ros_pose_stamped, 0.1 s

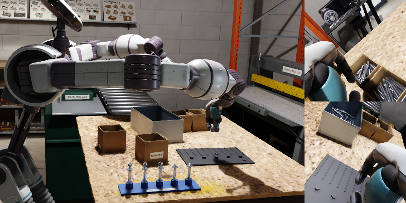R 757 -84 137, -4 -5 -100, -16 99 -4, 8, tips 24 38 133, 26 78 135, 9 54 93. L 616 423 221, 0 0 -100, -100 0 0, 8, tips 24 -38 133, 26 -79 136, 9 -54 93. Base. Camera 482 -1726 615, 1 98 -21, 100 0 4
right_pose: {position: {x: 0.7569, y: -0.0842, z: 0.1369}, orientation: {x: 0.079, y: -0.996, z: 0.021, w: 0.020}}
right_gripper: {position: 0.0083}
right_thumb: {thumb_x: 0.0241, thumb_y: 0.0376, thumb_z: 0.1332}
right_index: {index_x: 0.0262, index_y: 0.0784, index_z: 0.1350}
right_middle: {middle_x: 0.0089, middle_y: 0.0542, middle_z: 0.0930}
left_pose: {position: {x: 0.6162, y: 0.4226, z: 0.2211}, orientation: {x: -0.707, y: 0.707, z: 0.000, w: 0.000}}
left_gripper: {position: 0.0077}
left_thumb: {thumb_x: 0.0242, thumb_y: -0.0381, thumb_z: 0.1335}
left_index: {index_x: 0.0260, index_y: -0.0786, index_z: 0.1359}
left_middle: {middle_x: 0.0089, middle_y: -0.0538, middle_z: 0.0925}
base: {forward: 0.0000, left: 0.0000, turn_left: 0.000}

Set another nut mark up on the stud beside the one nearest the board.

right_pose: {position: {x: 0.7908, y: -0.0398, z: 0.1209}, orientation: {x: 0.118, y: -0.993, z: 0.020, w: 0.004}}
right_gripper: {position: 0.0087}
right_thumb: {thumb_x: 0.0241, thumb_y: 0.0377, thumb_z: 0.1332}
right_index: {index_x: 0.0260, index_y: 0.0784, index_z: 0.1349}
right_middle: {middle_x: 0.0089, middle_y: 0.0542, middle_z: 0.0932}
left_pose: {position: {x: 0.6165, y: 0.4225, z: 0.2219}, orientation: {x: -0.707, y: 0.707, z: -0.001, w: 0.000}}
left_thumb: {thumb_x: 0.0243, thumb_y: -0.0379, thumb_z: 0.1335}
left_middle: {middle_x: 0.0089, middle_y: -0.0539, middle_z: 0.0921}
